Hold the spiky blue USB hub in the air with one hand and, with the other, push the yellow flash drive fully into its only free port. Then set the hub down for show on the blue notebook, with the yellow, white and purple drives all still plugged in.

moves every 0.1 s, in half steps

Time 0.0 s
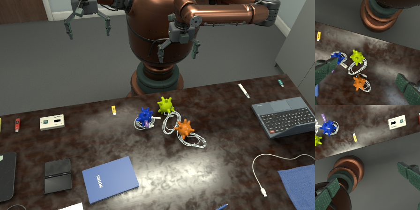C551 R435685489500600500403500477138e373652539 L530705480500600500597500523138e614651497

hold
R500504500e500508496 L500504500
R502516499e498528487 L500516500e500530491
R501532497e499552479 L502532499e500556482
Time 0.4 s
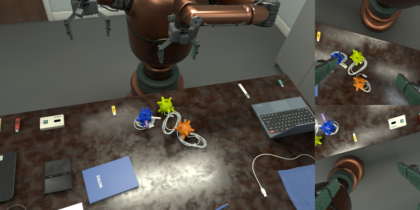C551 R435686489500600500403500477138e373654539 L530706480500600500597500523138e614652497

R501550497e498574472 L502552499e500580476
R501562497e498584472 L501564497e500586473
R501562497e498580477 L501564497e500584473
R500560500503500501500e499568485 L500560500502500499500e500578476
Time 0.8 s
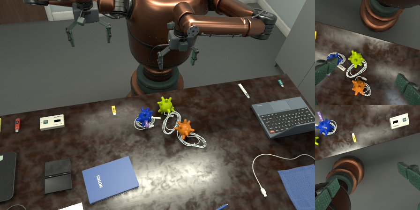C551 R435695489500600500403500477138e372665535 L530715480500600500597500523138e615664493

R500554500e500558491 L500554500e500572476
R502554499e500556496 L500554500e500570476
R502556499e501558497 L500558500e501574475
R503560501e500562500 L500560500e500578473
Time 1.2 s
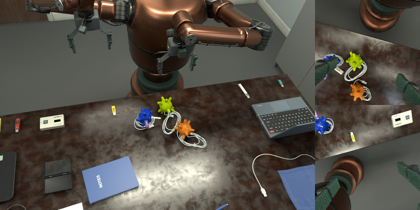C551 R435704488500600501403500477138e372674534 L530724480500600501597500523138e614676490

R501562502e500564500 L501564502e500582471
R501562502e499564503 L501562502500500500500e500580471
R499560503e499564503 L501558502e499580470
R499552503500500500500e500564500 L499550503e496576469
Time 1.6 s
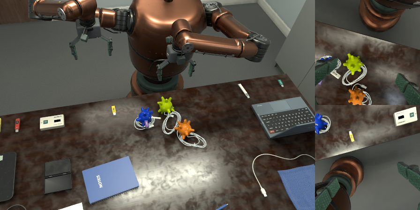C551 R435713489500600501403500477138e372684534 L530734480500600501597500523138e614688485

R500540504e501556497 L499538503e493566472
R500522504497500499500 L500522504498500501500e493544481
L500508504
hold
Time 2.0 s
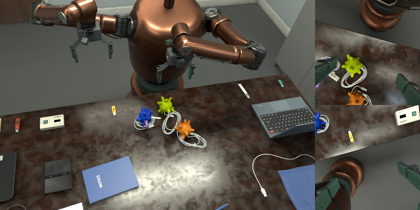C551 R435717489500600500403500477138e372691534 L530737480500600500597501523138e613696482

hold
hold
hold
hold
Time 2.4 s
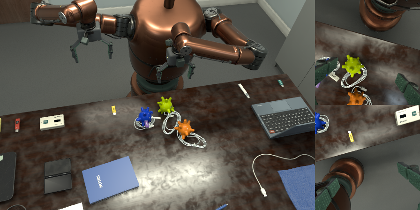C551 R435717489500600500403500477138e372691534 L530737480500600500597501523138e613696482

R502504495500500500460 L498502496503492501475e504488503
R502510486500500500460 L496504491508484503500e508476507
R504516476500500500460 L493506486512476506500e514468511
R504518471500500500460 L491506482515468508500e519472513
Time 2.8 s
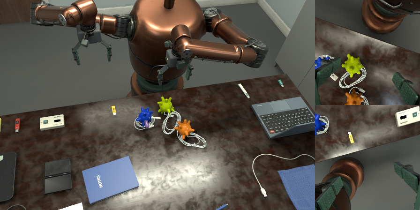C551 R435718487500600500403500477122e372691533 L529738479498600504595501531123e614694482

R507520468500500500460 L490506478516462510500e518488509
R508522465500500500460 L488508475517458512500e516504506
R509526463498500501460 L487508473519456511500
R510528460498500501460e505500478 L488510475519456513500
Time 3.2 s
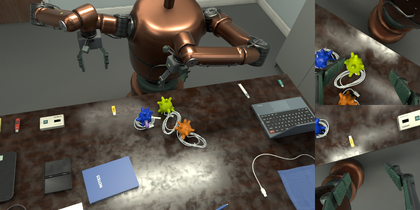C551 R436722481500600500403500477086e373690531 L527739475491599512586502551113e616693484

R509532458498500501460 L485510474519454513500
R512534455497500499460 L486510476519454513500
R513536454497500499468 L485508474519454511500
R513538454 L486508476519454511500
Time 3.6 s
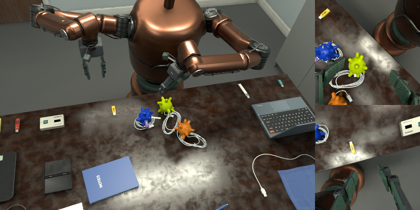C551 R438727474500600499403500477049e374690527 L525740471481596519571500571113e618697483

R514540456 L487508473519456511500
R515544457 L487510473519456513500
R518546458 L487510473519456513500
R519546462497500499500 L485508474519454513500
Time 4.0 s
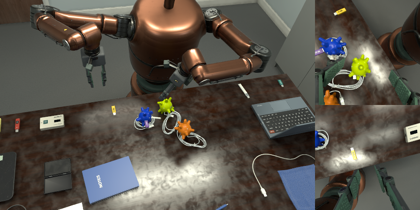C551 R440734468500600499403500477040e376688524 L523742467470593523552496585113e621701484

R520548464 L485508474519454513500e515538504
R520548468e507500477 L485508474519454513500
R523550474497500499500 L485510474519454513500
R525550477 L487510473520454510500
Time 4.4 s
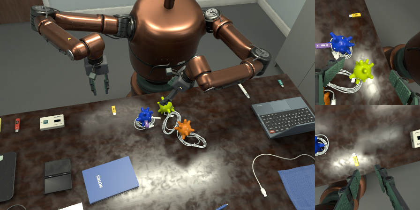C551 R444742463500600498403500477040e377687520 L521743463459588523530489595113e623707484

R526550485 L487508473520454510500
R526550490497500499500 L487506473519454511500
R525548497 L487508473519454513500
R525546501 L487508473519456513500
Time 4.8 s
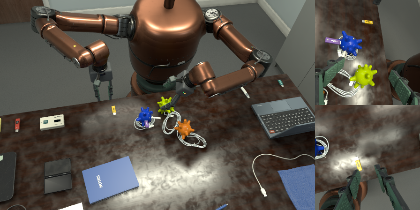C551 R448750461500600497403500477040e379686516 L519744459448583521507480598113e626711486

R523540507497500499500 L485508474519456513500
R523538511 L485508474519456513500
R521534512 L485508474519454511500
R520532515 L487508473519454511500
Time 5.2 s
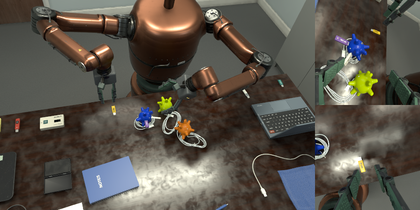C551 R451756462500600496403500477040e380686515 L516746455439577516486469594113e629715487

R519530516 L488508475519456511500
R518526518 L489508477516460510500
R517522516 L490506478514464511500
R515520517497500499500 L491504482513470509500
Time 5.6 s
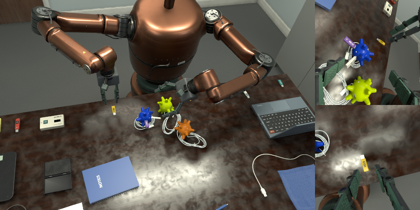C551 R454760465501600496403500477040e380686514 L515747451432573509468460586113e632718489

R512518516 L492504484511474508500
R511516515 L494504487510478506500
R507510510
R505506506
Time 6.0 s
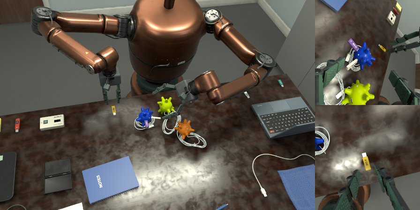C551 R455762467501600495403500477040e380686513 L514748449429570505461455580113e633719490

hold
L500500500
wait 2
R500506500496500500496 L488516499500498500500
R498512501490500498500 L474532497
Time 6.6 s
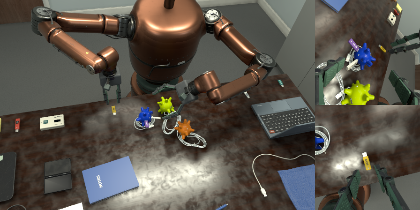C551 R456762467501600495403500477040e380686513 L513748449429570504460454580113e633720490

R498520501485500496500 L461552497
R496524502482498495500 L450560497500498500500
R498528501480498496500 L445562500
R498532501482498495500 L445558502
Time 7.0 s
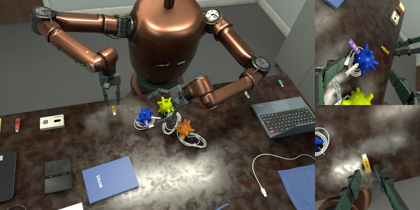C551 R455766467503599487403500476036e378688517 L507756448429570504459454579113e629724488

R498534501 L451552504
R499536503492500497500 L457544503
R501532502 L463534502
R501528502 L471528500
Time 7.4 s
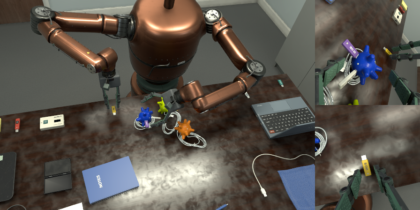C551 R455771467504598481403500476036e377689519 L499764448429570504459454579113e623727486

L481518502
L490510503
hold
hold
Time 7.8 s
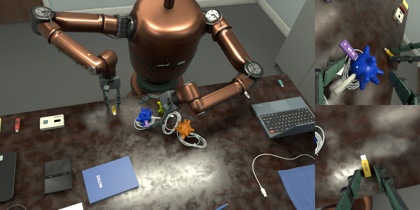C551 R455774467505598481403500476036e377689519 L497766448429570504459454579113e621729485

hold
R500500500500500500464 L500500500500500500460
L500498500500500500460
L500498500500500500460
L500498500500500500460
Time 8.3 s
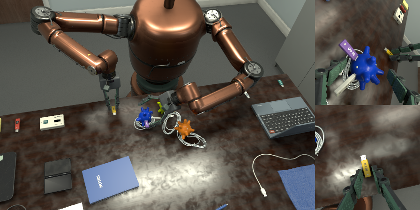C551 R455774467505598481403500476022e377689519 L497766448429570504459454579100e621729485

L501498502500500500460
L501500502500500500460
L501500502500500500460
L500500500500500500460
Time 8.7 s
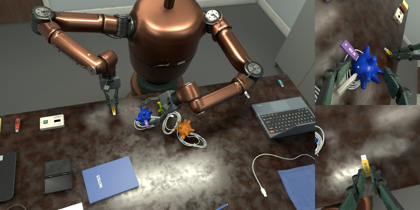C551 R455774467505598481403500476016e377689519 L497766448429570504459454579083e621729485

L500502500499500498460
L500502500499500498490
R501488502 L502490499499500498490
R501466502 L506470499500500500490
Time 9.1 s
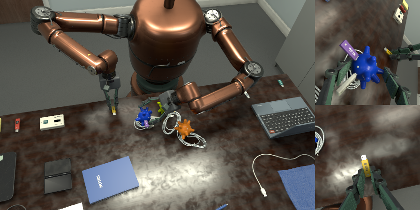C551 R455774467505598481403500476016e377689519 L497766448429570504459454579081e621728485

R502436499502500499500 L506446495496500502500
R502412495505500497500 L501420493493500503500
R506394484515502495500 L487416482484502508500
R508386474527502492500 L468424471475502512500
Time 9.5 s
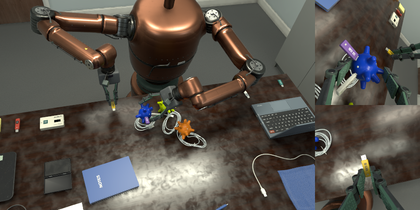C551 R455762466506598483403502477016e376690520 L497756447428569502460456580081e622724484

R511384464535504490500 L452438459467504518500
R515388457542504486500 L441454455461504521500
R516392455544504486500 L435464453459504522500e473514491
R518396454546504485500 L434470454459504522500
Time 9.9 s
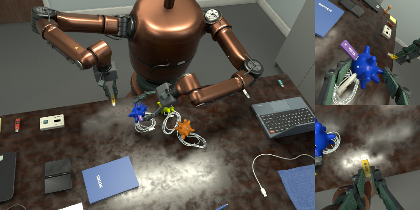C551 R457745460512599503403512480016e381684512 L489748441422562491465469588081e618723483

R518402454544504486500 L434476454459504522500
R518406454544504486500 L439478456461502521500
R517416452540504487500 L443480459465502519500
R516428450536504487500 L449480462467502518500
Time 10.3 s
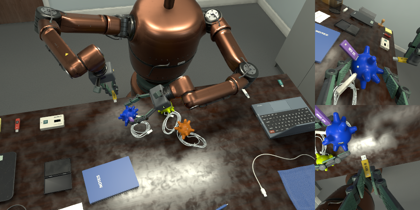C551 R459730453520595526404524486016e390678502 L479745434416550482470484594081e613728481

R517446448531504490500 L454482469472502516500
R518468445525504492500 L460486472474502515500
R518488445518504496500 L466488476479502512500
R516504450512502497500 L473490480482502509500
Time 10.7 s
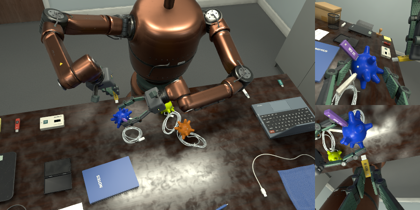C551 R462724445525588539405530493016e399675493 L473742429412540476472495596081e608733481

R511510464 L480492485486500507500
R506510480 L488494493
hold
hold
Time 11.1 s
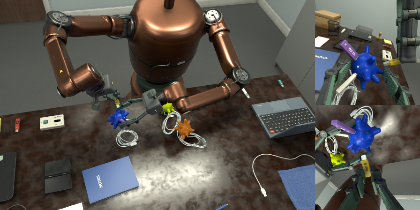C551 R463725440526587542405531494016e403674489 L470742427411536474472500596081e606735481

hold
hold
R496504497493498499500
R493510495487496495500
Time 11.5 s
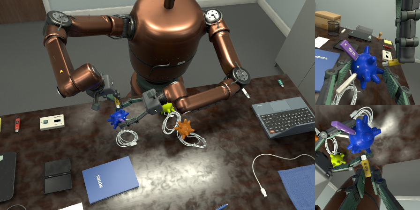C551 R463725440526588540405531493016e403674489 L470742427411536474472500596081e606735481

R490514494481494493500
R489516492479492492500
R492514493478492491500
R495514494478492491500
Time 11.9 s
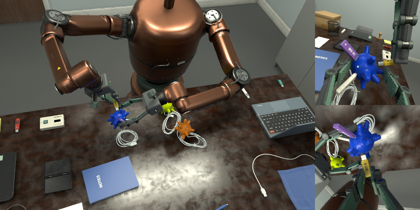C551 R462728438528591532407534485016e399675492 L470742427411536474472500596081e606735481

R496512495480494492500
R496510497486496493500
R497508499491498495500
R496508502
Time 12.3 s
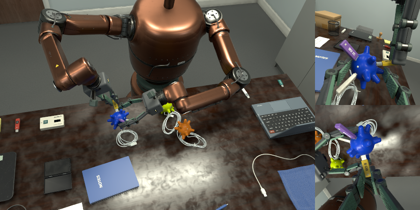C551 R461730438531592526409536481016e396677495 L470742427411537474472500596081e606735481

R495508503
R495508503
R495506503
R496504500
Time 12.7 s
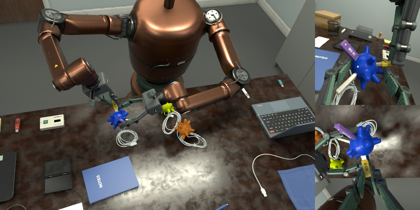C551 R460730438532592525409537480016e394677496 L470742427411537474472500596081e606735481

R496500497
R498496496
R499494494504502505500
R504492494507504505500
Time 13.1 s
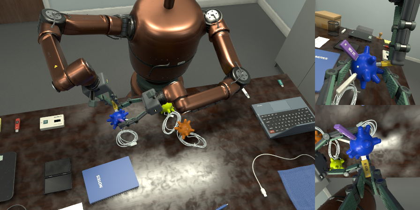C551 R460730438531591526409537480016e395677496 L470742427411536474472500596081e606734481

R505492493512506507500
R509492491516506510500
R510492493519508511500
R513492494521508512500
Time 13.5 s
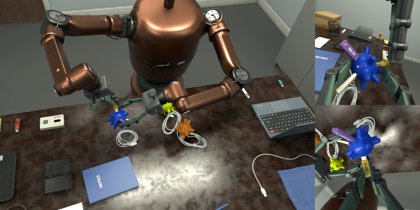C551 R461729437528590533407534486016e400675492 L470741427411536474472500596081e606735481

R511494495519508511500
R507496497518506509500
R505500496
R502500495
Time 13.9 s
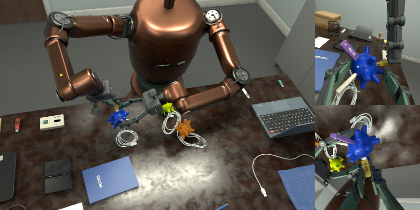C551 R462729436525588540405530492016e405674487 L470742427411536474472500596081e606735481

hold
hold
R500500500
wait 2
R500500500
R501502497
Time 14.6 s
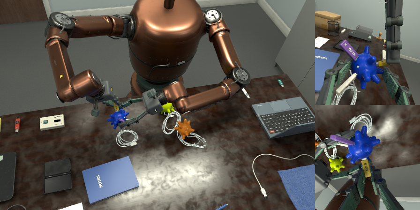C551 R462729435525588541405530492016e406674486 L470742427411536474472500596081e606735481

R504504494
R503504492501500502500
R504506489
R504506489
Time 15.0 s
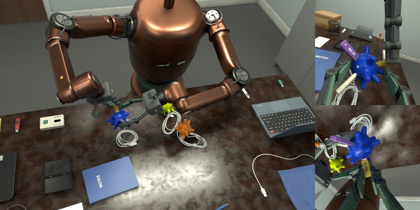C551 R463729435524588542405530492016e407674485 L470742426411537474472500596081e606735481

R504508489
R503508488
R505510487
R504510485
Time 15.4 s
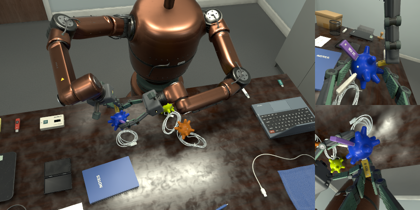C551 R463730434524587543405530492016e409675484 L471743426411537473471500596081e606735481

R504512485
R503512483
R501498502500500500500 L501498502500500500500
R499498503498502501500
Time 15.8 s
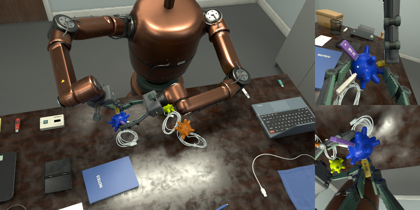C551 R463731433524587543405530492016e410675483 L471743425411538473471500596081e606735481

hold
hold
hold
hold
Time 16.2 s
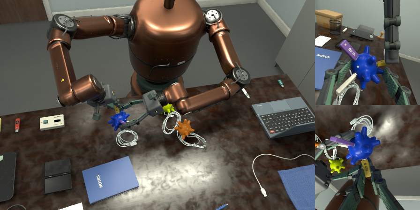C551 R463730433524587543405530492016e409675484 L471743425411537473471500596081e606735481

R499498503496502502500
R498496505
hold
hold
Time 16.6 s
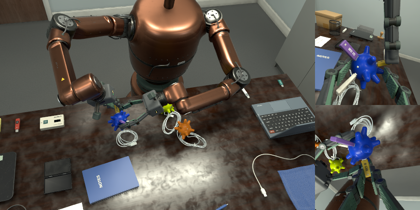C551 R463730433524588542405530492016e408674484 L471743426411537473472501596081e606735481

L502500499
hold
hold
R499498503500502500524
hold
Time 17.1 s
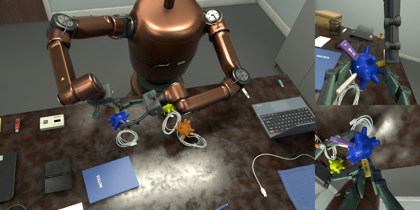C551 R463730434524588542405530492017e408674484 L471743426411537473471500596081e606735481

hold
hold
hold
hold
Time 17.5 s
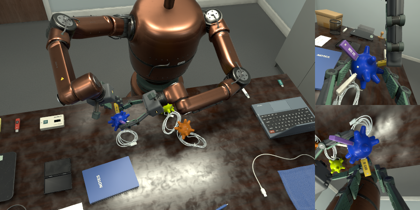C551 R463730434524588541405530493040e408674485 L471743425411537473471500596081e606735481

R497484495
R490460483
R482430480497504499500 L506488495502498499500
R475406485493510499500 L514470482506494499500
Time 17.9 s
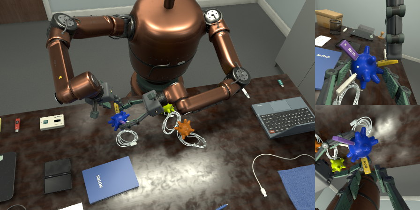C551 R462726432525588541405530493040e409674484 L471743425411537473471500596081e606734481

R476400505487518500500 L524446466511488499500
R479406530482526500500 L533426453517482499500
R483422548482530500500 L543412442521476499500
R487436555481530498500 L550404429525472497500
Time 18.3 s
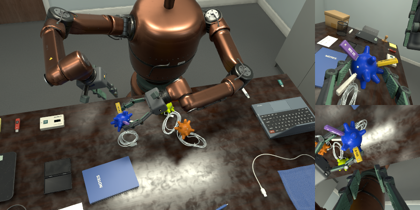C551 R458711434529591531405530502040e404670491 L475733419414540469464493593081e607726479

R489448552484526499500 L559402419527468496500
R491458546486522498500 L566406411530464497500
R494468534490518498500 L570418406531462496500
R497480521 L575432402532460498500
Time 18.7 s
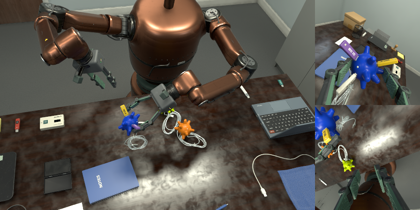C551 R457704441533592519406531512040e394672501 L485719406421547462448480583081e607711478

L575448402534462497500
L577462401534462497500
L579476400534462497500
L580488402531460496500
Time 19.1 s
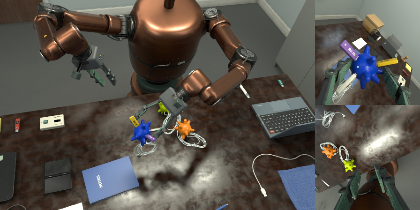C551 R456703442534592517406532514040e393673502 L496713391429556457433466566081e602701478

L579500400531460496500
L575508402531460496500
L555526411531462496500
L519552429530464497500
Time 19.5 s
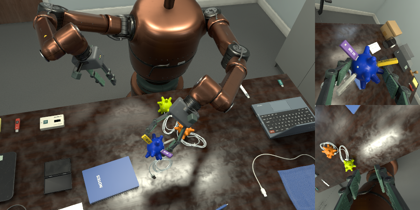C551 R456703442534592517406532514040e393672502 L508714375439565454421457544081e591696477

L477576458522472496500
L440590486513480496500
L416598509
L403598524
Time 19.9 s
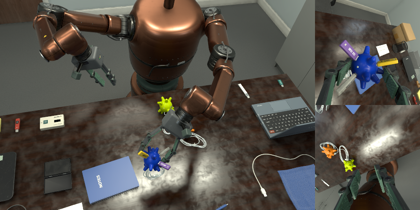C551 R456703442534592517406532514040e393672502 L502726371446571454416455529081e577698476

L396598532
L395596535
L399594535
L406592531
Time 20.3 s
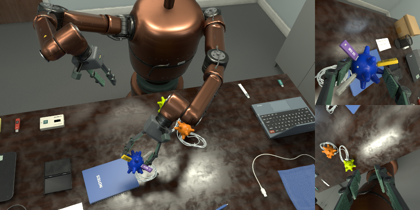C551 R456703442534592517406532514040e393672502 L486741375447571454415455529081e571705476

L418584528
L429578523
L443570520
L456562514
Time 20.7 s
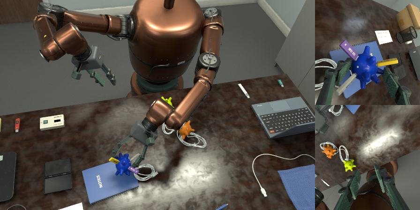C551 R456703442534592517406532514040e393672502 L474754379447571454415455529081e564712477

L468552513
L476542509
L486530507
L491516504
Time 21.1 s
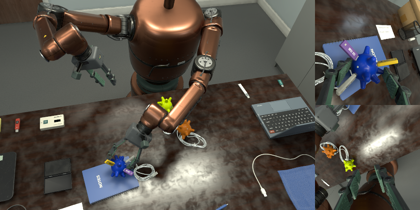C551 R456703442534592517406532514040e393672502 L470762380447571454415455529081e561716478

hold
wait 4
R501498502
hold
hold
